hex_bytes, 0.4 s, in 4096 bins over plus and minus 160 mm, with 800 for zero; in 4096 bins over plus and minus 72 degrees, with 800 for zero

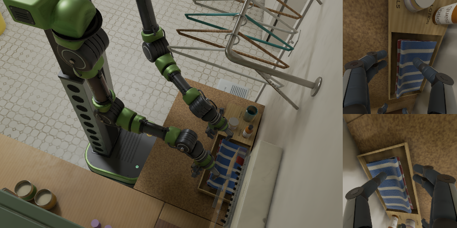R 213 1302 423, 20 97 -14, -83 25 50, 53, tips 0 -36 146, 12 35 147, -12 34 147. L 287 1302 605, 23 97 -8, 90 -25 -37, 52, tips 0 35 146, 12 -34 147, -12 -34 147. Base. Camera 2285, 4 87 48, 100 -4 0

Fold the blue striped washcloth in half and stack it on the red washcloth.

888AB455A80380481C72F80080080080080080080080080080854F556800800800720800800800800800800800800800800800800
